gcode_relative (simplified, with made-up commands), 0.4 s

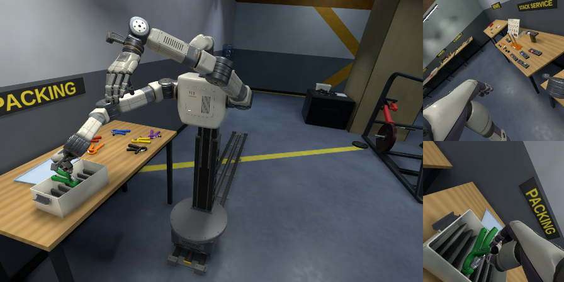R 607 -455 180, -29 -16 -94, 3 -99 16, 4, tips 16 33 125, 16 59 126, 7 45 63, -10 43 56, -22 42 51. L 613 -123 565, 0 0 -100, -100 0 0, 96, tips 15 12 123, 21 -106 124, 4 -106 125, -13 -107 122, -28 -104 102. Base. Camera 1227 345 767, -87 -21 -44, -27 96 7

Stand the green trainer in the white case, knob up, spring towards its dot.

T1 G91 G1 X0.1 Y-0.3 Z-42.7 A0.0 B0.0 C0.0 S0.0
